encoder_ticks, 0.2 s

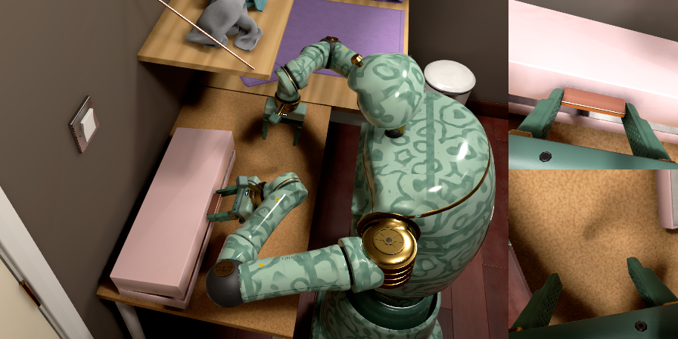R joints 81 53 -57 137 134 -131 35, 401 -198 102, 7 8 -99, 100 2 7, 78. L joints 97 25 -101 133 67 -132 154, 514 70 94, 85 1 -52, 1 -100 0, 70. Torso joints 190. Base. Camera 275 775 1113, 13 -63 -76, -98 -22 2
2967,2656,1400,3611,3569,561,2447,78,3154,2329,896,3562,2811,548,3798,70,190,0,0,2048

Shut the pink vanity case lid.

2966,2657,1401,3611,3569,561,2446,78,3155,2326,896,3555,2809,552,3791,66,190,0,0,2048
